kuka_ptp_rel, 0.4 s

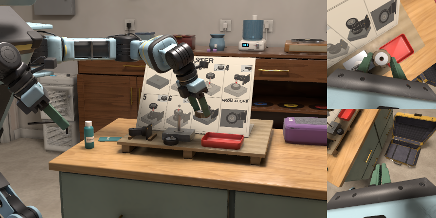R joints 151 36 -115 122 -106 40 48, 515 -38 872, 41 49 -77, 76 -65 0, 4. L joints 122 60 -88 85 64 -88 86, 612 501 808, 20 37 -91, 88 -48 0, 51. Torso joints 273. Base. Camera 1309 -791 1154, -54 81 -23, 84 55 -1

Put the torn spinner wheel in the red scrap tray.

R: PTP_REL {A1 0.07, A2 -0.02, A3 0.04, A4 0.06, A5 0.01, A6 0.06, A7 0.06}
R: GRIP(0.1)
L: PTP_REL {A1 -2.23, A2 -12.21, A3 -0.27, A4 -22.59, A5 -0.10, A6 6.94, A7 -8.25}
L: GRIP(34.4)
